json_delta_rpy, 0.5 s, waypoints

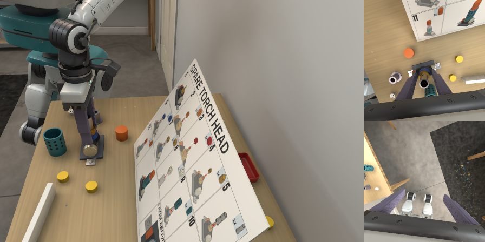R 439 -30 279, 0 0 -100, 0 -100 0, 128. L 438 457 59, -1 0 -100, 93 37 0, 50. Base. Camera 880 829 547, -75 -21 -63, -32 95 6

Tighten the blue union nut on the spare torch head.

{"right": {"position": {"x": -0.1, "y": 0.0, "z": 0.0}}, "left": {"position": {"x": 0.0, "y": 0.2, "z": -0.1}, "rotation": {"roll": 0.1, "pitch": -0.5, "yaw": 41.4}, "grip": 0.08}, "base": {"forward": 0.0, "left": -0.1, "turn_left": 0.0}}
